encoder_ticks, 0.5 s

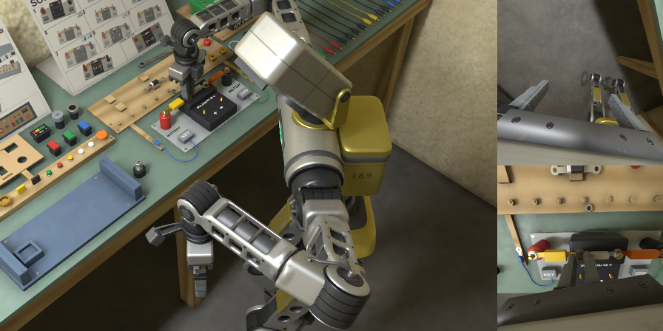R joints 69 87 -72 123 -92 87 69, 330 -368 939, 0 1 -100, -55 -83 -1, 15. L joints 1 115 23 126 -57 93 -138, 293 311 1115, 0 0 -100, 0 -100 0, 110. Torso joints 413. Base. Camera 277 1031 2279, -6 -64 -76, -100 5 4
2832,3042,1227,3444,1000,3043,2830,15,2057,3352,2307,3479,1405,3106,473,110,413,0,0,2048

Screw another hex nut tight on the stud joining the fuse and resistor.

2814,3039,1261,3441,1003,3060,2128,15,2057,3351,2307,3479,1404,3106,473,110,413,0,0,2048
